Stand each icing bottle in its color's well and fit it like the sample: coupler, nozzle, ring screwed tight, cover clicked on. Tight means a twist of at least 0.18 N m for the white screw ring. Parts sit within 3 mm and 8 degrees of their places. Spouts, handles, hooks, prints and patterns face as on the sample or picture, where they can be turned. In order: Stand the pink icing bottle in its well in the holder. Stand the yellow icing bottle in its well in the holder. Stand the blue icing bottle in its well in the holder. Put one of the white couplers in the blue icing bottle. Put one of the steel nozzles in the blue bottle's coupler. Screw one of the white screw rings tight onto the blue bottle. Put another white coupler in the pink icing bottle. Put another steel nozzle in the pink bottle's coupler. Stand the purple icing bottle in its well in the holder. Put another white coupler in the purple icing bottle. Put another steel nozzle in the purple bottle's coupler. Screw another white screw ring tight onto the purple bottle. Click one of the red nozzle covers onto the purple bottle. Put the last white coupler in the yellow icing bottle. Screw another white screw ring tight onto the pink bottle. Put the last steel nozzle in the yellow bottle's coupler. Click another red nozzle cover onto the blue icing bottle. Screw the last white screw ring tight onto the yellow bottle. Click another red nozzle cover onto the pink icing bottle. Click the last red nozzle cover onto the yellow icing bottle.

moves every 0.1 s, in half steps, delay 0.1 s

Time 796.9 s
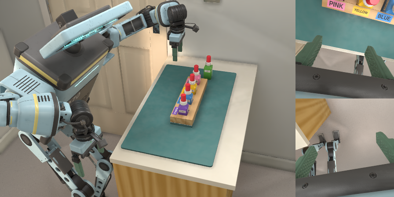C537 R434722452500600500455500411110e363643433 L518712612500600501468501405080e485688674

hold
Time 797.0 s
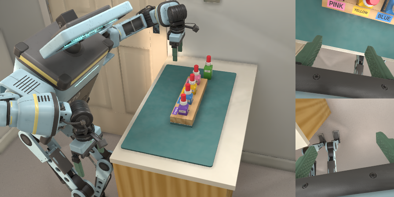C537 R434722452500600500455500411110e363643433 L518712612500600501468501405080e485688674

done
